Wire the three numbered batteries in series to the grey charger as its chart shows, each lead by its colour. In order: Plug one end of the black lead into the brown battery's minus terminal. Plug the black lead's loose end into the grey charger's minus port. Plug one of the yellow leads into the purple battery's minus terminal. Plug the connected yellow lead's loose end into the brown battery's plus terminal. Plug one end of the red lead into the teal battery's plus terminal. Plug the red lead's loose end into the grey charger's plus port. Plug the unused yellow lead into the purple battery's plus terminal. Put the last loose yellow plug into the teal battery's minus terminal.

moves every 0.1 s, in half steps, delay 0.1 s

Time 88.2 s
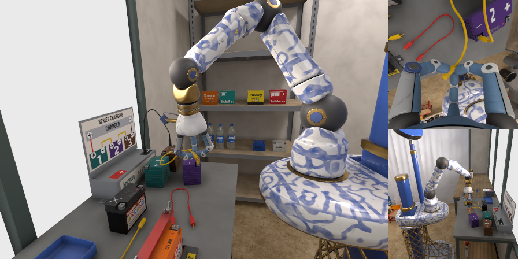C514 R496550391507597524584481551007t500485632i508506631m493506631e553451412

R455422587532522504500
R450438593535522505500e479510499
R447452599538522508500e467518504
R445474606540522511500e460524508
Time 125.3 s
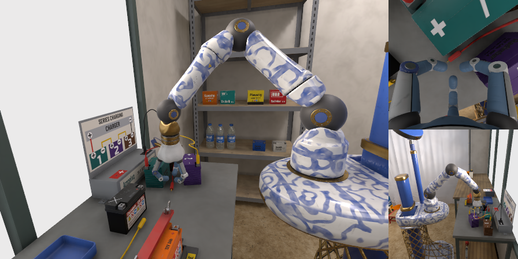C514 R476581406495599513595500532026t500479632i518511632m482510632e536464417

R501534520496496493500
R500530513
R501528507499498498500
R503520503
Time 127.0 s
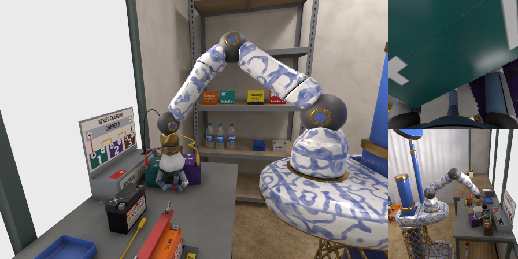C514 R476592412499599510593497536016t500484633i513508633m486508633e531472421

Ri494497499m499500500
R500500500i495497499
R500500500i495497499
Ri495496499
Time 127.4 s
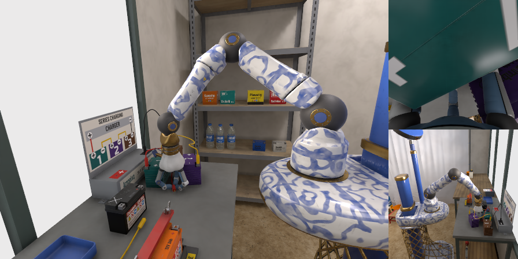C514 R476592412499599510593497536013t500483632i509506634m486508632e531472422

R500502500i495496499
Rt500501500i499499499m501500500
Rt500506497i495496494m507496496
Rt500510495i490494490m512493492
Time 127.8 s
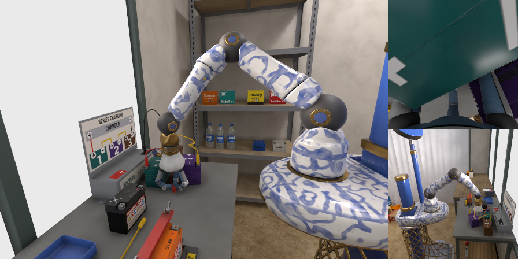C514 R476592412499599510593497536009t500483632i504503633m486508632e531472421

Rt500512493i487492487m514492489
Ri488492490m512493491
R500500500t500508495i491494492m509494493
Rt500506497i493495495m507495496
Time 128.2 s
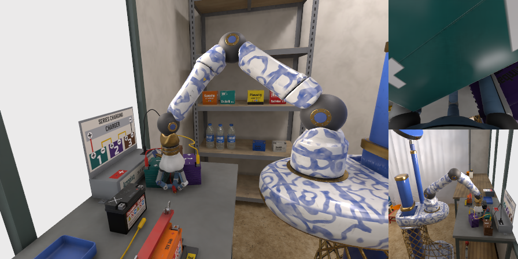C514 R476592412499599510593497536001t500487631i502502630m491506630e531472421

R500502500m508495495
Rt500507496
R501504502t500508496i492494493m509494494
Rt500509495i490493492m510494493
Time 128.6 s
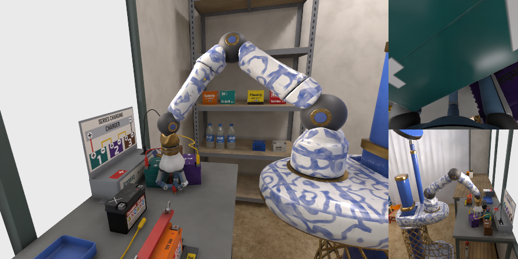C514 R476592412499599510593497536001t500487631i502502630m491506630e531472421

R501502502t500510494i489493490m511493491
Ri488492490m512493491
Rt500510494
R500502500i490494491m512494492
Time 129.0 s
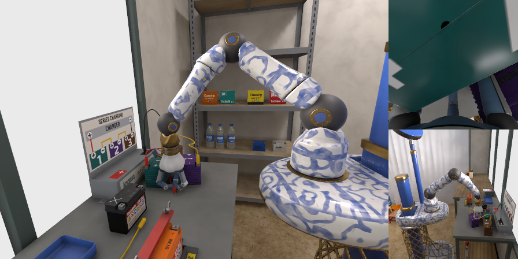C514 R476592412499599510593497536000t500488631i501501630m490505630e531472422

Rt500510494i489493490m513493491
hold
hold
Ri488493490
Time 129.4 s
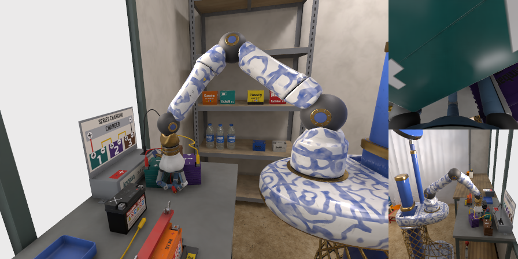C514 R476592412499599510593497536000t500488631i501500630m490504630e531472422

Rt500510494
hold
Rm514494490
R502500496
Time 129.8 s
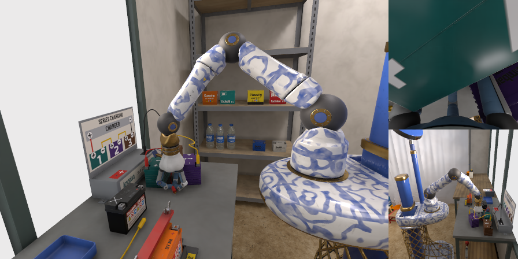C514 R476592412499599510593497536000t500489631i500500630m490504631e531472422

R504498492t500510493
R504498483t500510494i489494490m513494491
R505498475t500507495i492495493m510496494
R505498472
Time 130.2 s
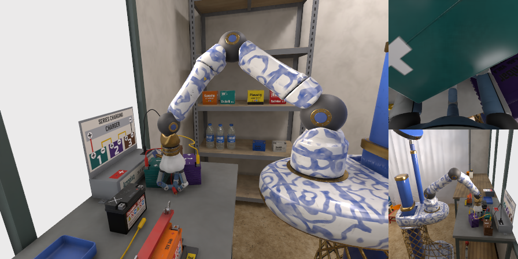C514 R477592409499599510593497536000t500489632i500500630m490504631e531471421

R505500472
R503502479
R503502487
R501500494
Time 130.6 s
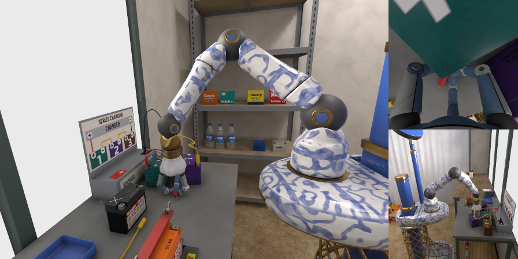C514 R478592404499599511593497536000t500489632i500500631m490504631e530471418

hold
hold
hold
hold
hold
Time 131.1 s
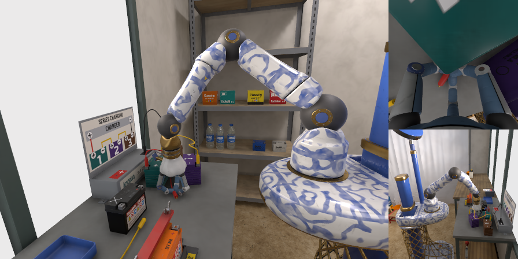C514 R478592404499599510593497536000t500489632i500500631m490504631e530470417

Rt500507495i492495493
Rt500504497i497498496m507497496
Rt500496499i508505500m499502499
Rt500491501i517510502m492506501
Rt500490502i518511503m491506502
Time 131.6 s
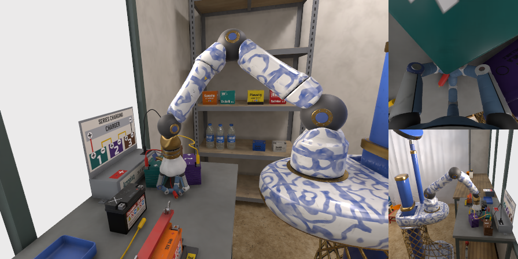C514 R478592404499599510593497536001t500488632i501501630m490505631e530470418

Rt500492501i514508502
Rt500493501i506503501
hold
Rm498501501
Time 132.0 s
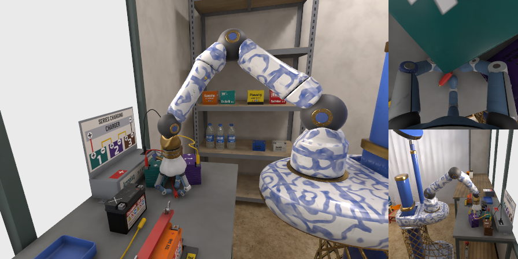C514 R478592404499599510593497536026t500478632i519511633m483510632e530470418

Rm497501501
R500498497t500499501
R502488490503498500500
R505478481504496502500i499500500
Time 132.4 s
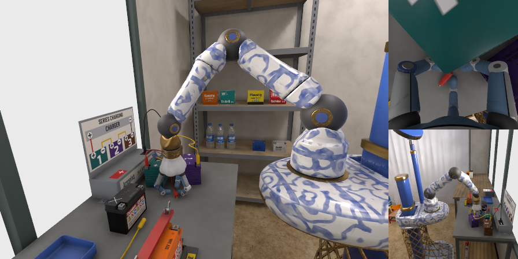C514 R478592404499599510593497536028t500476632i519511633m482511632e530470418

R506474476504496502500t500504499i496498498m504498498
R506474476503496500500t500503500i499500500m501500500
R506474476504496499500t500503499i498498499m503498499
R506472476504494499500t500501500i502501501m499500501
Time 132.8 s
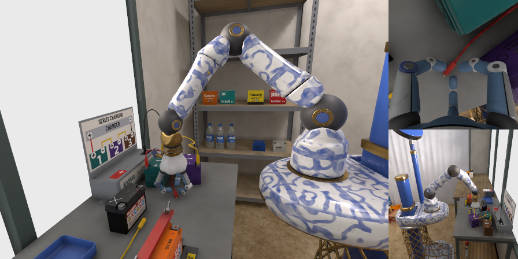C514 R479587399498599513592497539025t500478632i517510632m482510632e532466414

R506472476503494500500
R505474478503496500500m499501501
R503484485503498500500
hold
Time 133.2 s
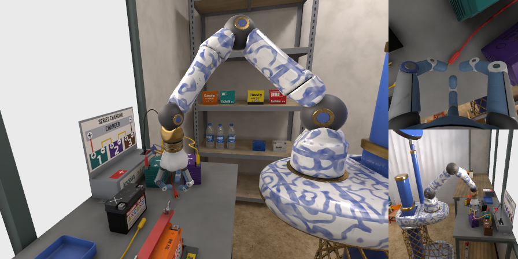C514 R480582395497599515591496542026t500479632i518511633m482510633e534463410

R500498500
hold
hold
hold
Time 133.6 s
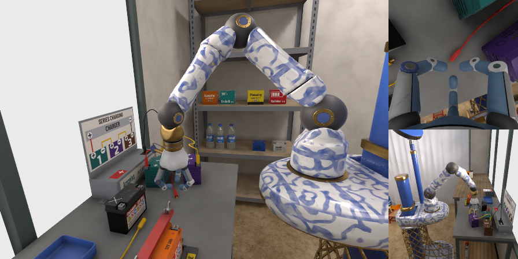C514 R480581394497599516591496542026t500479632i519511633m482511633e534462409

R499508508496502498500
R498518517493504495500
R498528525489508493500
R498532525487510490500
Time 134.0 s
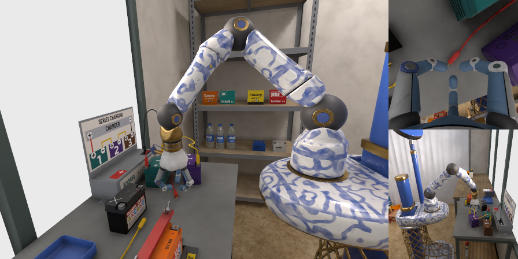C514 R480583396500599513591495541026t500479632i519511633m482511633e534464412

R498532520489508493500
R500530513495504497500
R502524506
R500518503
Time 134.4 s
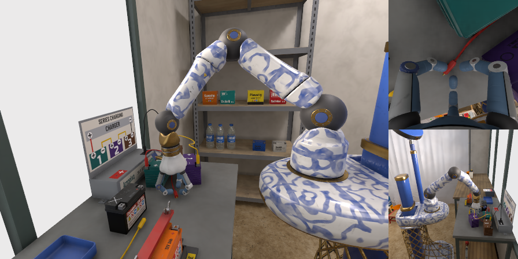C514 R480590399505600507593493536026t500479632i519511633m482511633e531470418

R498512501
R500508500
hold
R503502500
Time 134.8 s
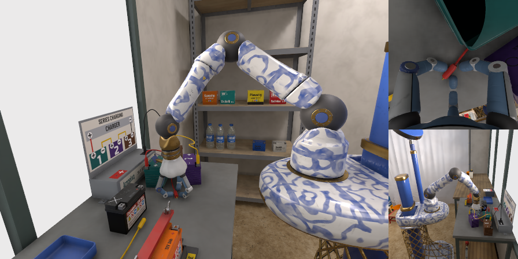C514 R480592400504600507593494536026t500479632i519511633m482511633e530471418

Rt500499501
hold
Rt500502501i497499500m503498500
Rt500504501i496497500m504497500
Ri496497500m505497500
Rt500504500i496497500m505497500
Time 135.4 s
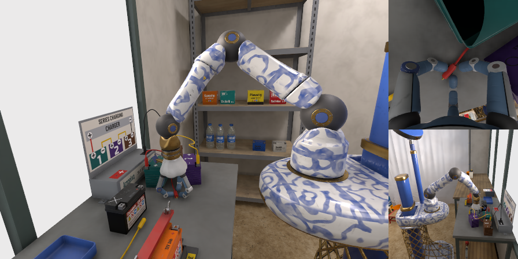C514 R480592400504600507593494536022t500481632i517510633m484509633e530471418

Rt500504500i495498500m505498500
Rt500499500i499500500m505497500
Rt500501499i497498497m503498497
R500502500t500505496i491494493m508495493
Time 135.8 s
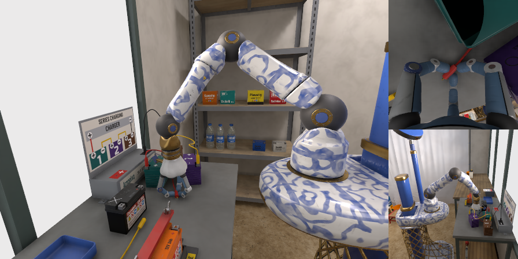C514 R480592400504600507593494536014t500484633i514508634m488507633e530471418

Rt500510493i487491489m512493489
Rt500511494i488492491m512492491
Rt500511494i490492492m509492493
R500500500i492491493m506491494
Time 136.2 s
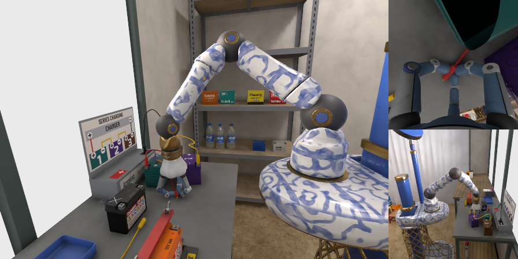C514 R480592400504600507593494536007t500484631i508507630m494507629e530472418

R500502500
Ri492490492m505490493
R500502500
hold
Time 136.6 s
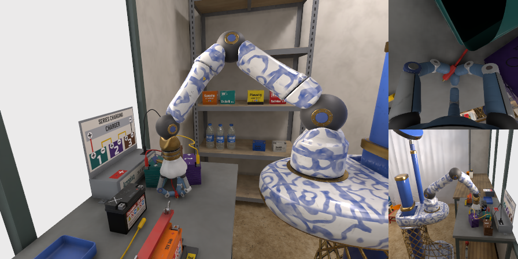C514 R480592400504600507593494536007t500485631i508507631m495507630e529472418

hold
Ri493489492m504489494
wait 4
R500490497
R500480497i494489492m503488494
R501468494
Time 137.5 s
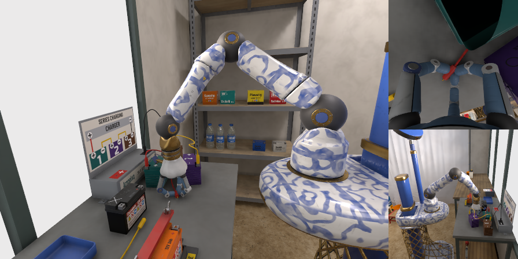C514 R480592400504600507593494536007t500485631i508507631m494506630e530471418

R499456493
R500438490
R499422486
R495402478503498500500t500511494i495489493m502488495
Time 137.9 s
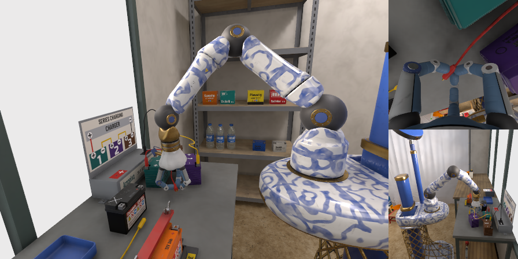C514 R480583398504600507593494536007t500484631i508507631m494506630e534466417

R490388469508496504500
R488382461515492509500
R485380453519488513500
R483382452524484514500
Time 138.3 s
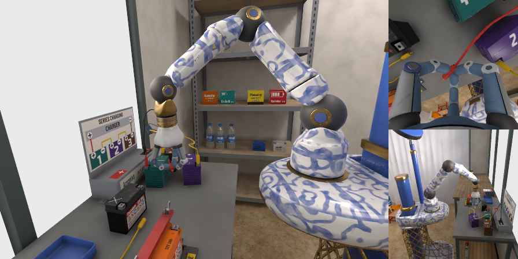C514 R478560392500599512592495539007t500484631i508506631m494505631e543456410

R483384452528484515500t500511493i496488492
R480384451532482517500
R480386451534482519500
R471388456535480518500
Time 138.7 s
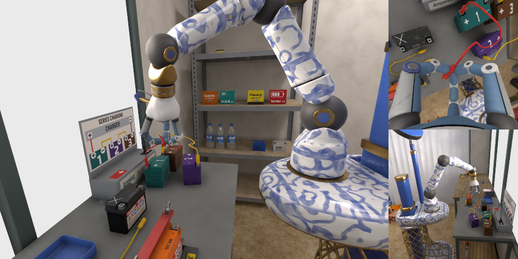C514 R474536382486594530587497549007t500484631i508506631m494505631e551448397

R457398463540480517500
R428424482542482517500
R402460504542482517500
R390504527541482515500
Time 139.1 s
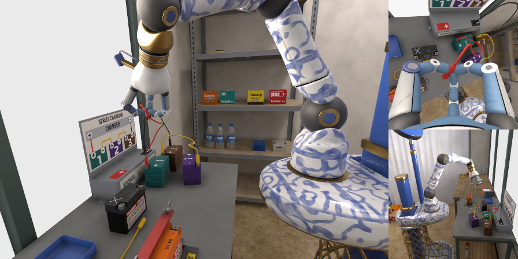C514 R465514376470581551580493559007t500484631i508506631m494505631e549448389

R391536541541484515500
R399558550541484515500
R408574555540484514500
R422588562539486512500
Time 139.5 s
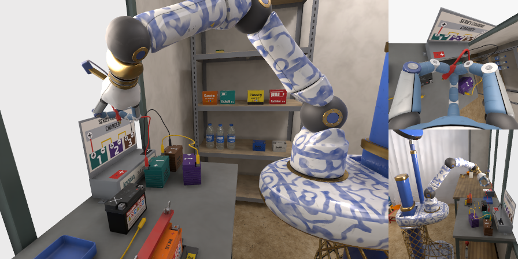C514 R445517382459563566576484563007t500484631i508506631m494505631e534458385

R434598565536488512500
R448604566532490510500
R458610566526492507500e442576509
R465606558517494504500
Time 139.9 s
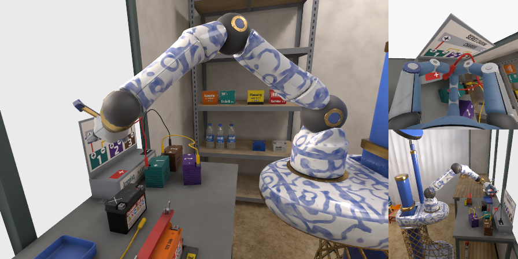C514 R429536396448538576572472563007t500484631i508506631m494505631e522471384

R473596549
R486580530503498500500
R494564515
R498546504
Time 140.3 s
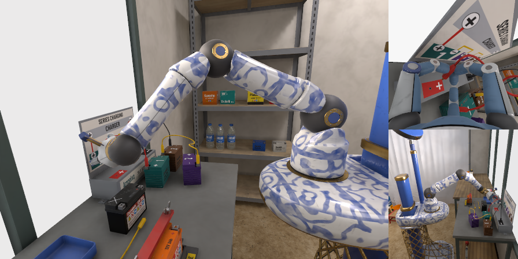C514 R423555406446531578572469562007t500484631i508506631m494505631e513484386

R501534502
R501520502
hold
R500500500
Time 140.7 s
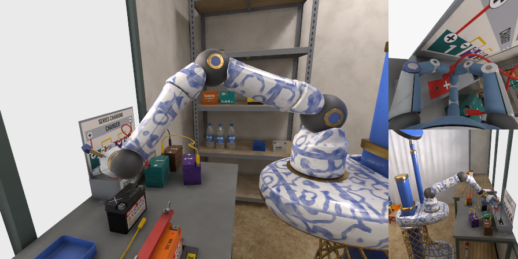C514 R423562407446531578571468562007t500484631i508506631m494505631e511489385

hold
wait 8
R502500499
R503502495
R505502491
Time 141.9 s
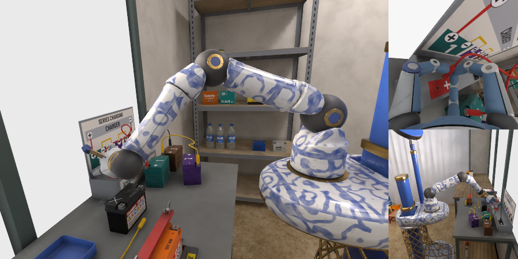C514 R423563407446531578571468563007t500484631i508506631m494505631e511489385

R507504489
R508504491
R508504491
R506502492
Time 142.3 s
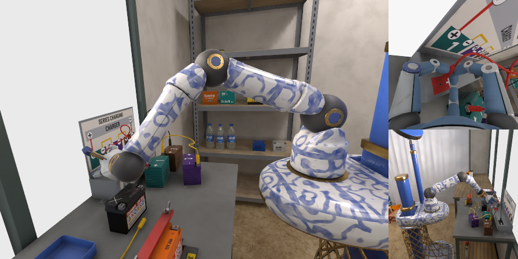C514 R424564404446531578571468563007t500484631i508506631m494505631e511489384

R505504496
R504508502
R502510506
R502510506
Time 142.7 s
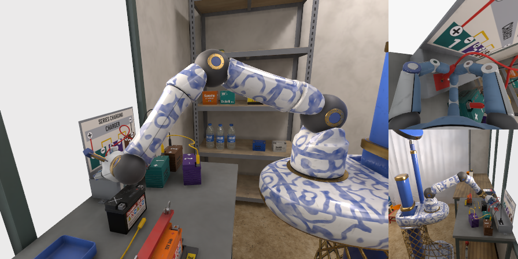C514 R425565404446531578571468563007t500484631i508506631m494505631e511489384

R502508506
R504508507i496489493m501489495
R504510507
R504510507
